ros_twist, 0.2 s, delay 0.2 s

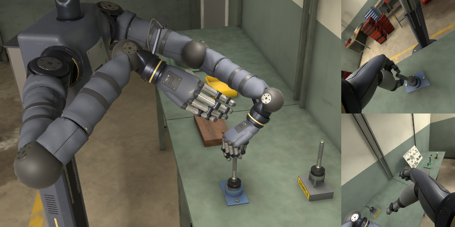R 509 -251 506, 63 50 -60, 64 -76 3, 96, tips 15 -12 123, 21 106 124, 4 106 125, -13 107 122, -28 104 102. L 537 -15 153, 0 0 -100, 89 46 0, 10, tips 15 -30 124, 15 -64 125, 7 -45 65, -10 -42 58, -22 -41 53. Base. Camera 634 -1154 1023, -21 82 -53, 97 22 -5

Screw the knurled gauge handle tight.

right_twist: {linear: {x: 0.000, y: 0.000, z: 0.000}, angular: {x: 0.00, y: 0.00, z: 0.00}}
right_gripper: {position: 0.096}
right_thumb: {thumb_x: 0.000, thumb_y: 0.000, thumb_z: 0.000}
right_index: {index_x: 0.000, index_y: 0.000, index_z: 0.000}
right_middle: {middle_x: 0.000, middle_y: 0.000, middle_z: 0.000}
right_ring: {ring_x: 0.000, ring_y: 0.000, ring_z: 0.000}
right_little: {little_x: 0.000, little_y: 0.000, little_z: 0.000}
left_twist: {linear: {x: 0.000, y: 0.000, z: 0.000}, angular: {x: 0.01, y: 0.00, z: 1.42}}
left_gripper: {position: 0.010}
left_thumb: {thumb_x: 0.000, thumb_y: 0.000, thumb_z: 0.000}
left_index: {index_x: 0.000, index_y: 0.000, index_z: 0.000}
left_middle: {middle_x: -0.005, middle_y: 0.004, middle_z: 0.008}
left_ring: {ring_x: 0.001, ring_y: 0.002, ring_z: 0.005}
left_little: {little_x: 0.002, little_y: 0.004, little_z: 0.009}
cmd_vel: {linear: {x: 0.000, y: 0.000}, angular: {z: 0.00}}
